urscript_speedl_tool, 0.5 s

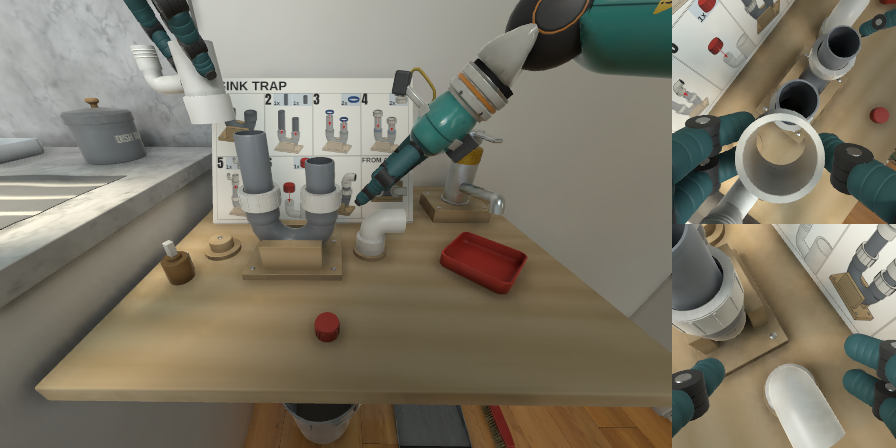R 59 134 338, -58 77 27, 45 2 89, 69, tips 0 -44 145, 12 43 146, -12 43 147. L -148 -18 306, 35 91 23, 57 -1 -82, 33, tips 0 25 145, 12 -24 146, -12 -26 146. Base. Head 1 31. Camera 257, 0 51 86, 100 0 0

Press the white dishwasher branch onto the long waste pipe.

speedl(in_tool([-0.003, 0.001, 0.004, 0.00, 0.02, -0.07]), a=5) # right
rq_move(113) # right
set_thumb([0.000, 0.000, 0.000]) # right
set_index([0.000, 0.000, 0.000]) # right
set_middle([0.000, 0.000, 0.000]) # right
speedl(in_tool([0.014, 0.007, 0.011, 0.02, -0.03, -0.01]), a=5) # left
rq_move(219) # left
set_thumb([0.000, 0.000, 0.000]) # left
set_index([0.000, 0.000, 0.000]) # left
set_middle([0.000, 0.000, 0.000]) # left
set_base([0.000, 0.000, 0.000])
set_head([0.00, 0.00])
